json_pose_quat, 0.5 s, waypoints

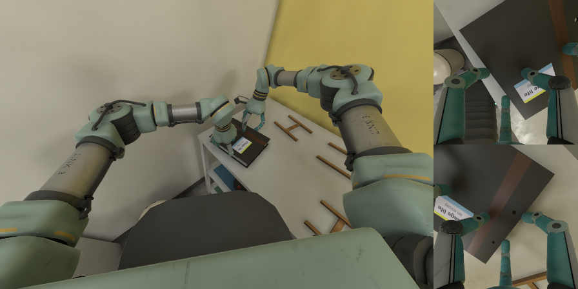R 600 -243 833, -15 19 -97, 62 -75 -25, 64, tips 0 -40 146, 35 20 146, -34 20 146. L 497 -115 832, 15 -17 -97, 62 -75 23, 64, tips 0 40 146, 34 -20 147, -35 -20 146. Base. Head -8 51. Camera 103 -13 1341, 62 -9 -78, -14 -99 0
{"right": {"position": [0.600, -0.243, 0.833], "rotation": [0.118, -0.934, -0.336, 0.040], "gripper": 0.064, "thumb": [0.000, -0.040, 0.146], "index": [0.035, 0.020, 0.146], "middle": [-0.034, 0.020, 0.146]}, "left": {"position": [0.497, -0.115, 0.832], "rotation": [0.109, 0.934, 0.337, 0.043], "gripper": 0.064, "thumb": [0.000, 0.040, 0.146], "index": [0.034, -0.020, 0.147], "middle": [-0.035, -0.020, 0.146]}, "base": [0.000, 0.000, 0.000], "head": [-0.141, 0.889]}

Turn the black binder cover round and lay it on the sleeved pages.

{"right": {"position": [0.601, -0.245, 0.828], "rotation": [0.118, -0.933, -0.337, 0.041], "gripper": 0.063, "thumb": [0.000, -0.039, 0.146], "index": [0.035, 0.017, 0.146], "middle": [-0.035, 0.019, 0.147]}, "left": {"position": [0.500, -0.117, 0.827], "rotation": [0.110, 0.933, 0.339, 0.045], "gripper": 0.063, "thumb": [0.000, 0.040, 0.147], "index": [0.035, -0.020, 0.147], "middle": [-0.034, -0.017, 0.147]}}
